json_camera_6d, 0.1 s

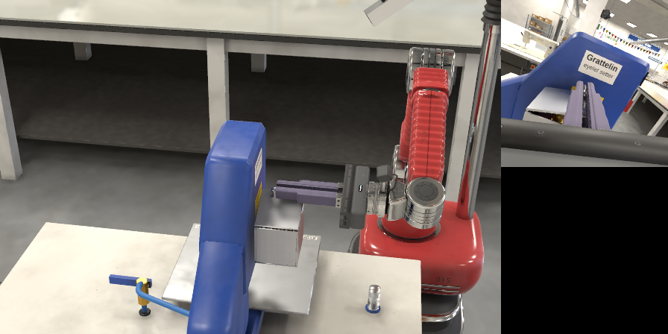R 62 45 1520, -98 -9 15, 17 -70 69, 7. Camera 1135, 0 -86 -50
{"arm": {"position": [0.062, 0.045, 1.520], "rotation": [-0.047, -0.709, -0.703, 0.172, -0.699, 0.694], "gripper": 0.007}}

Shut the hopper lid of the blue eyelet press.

{"arm": {"position": [0.064, 0.053, 1.531], "rotation": [-0.019, -0.815, -0.580, 0.182, -0.573, 0.799], "gripper": 0.000}}
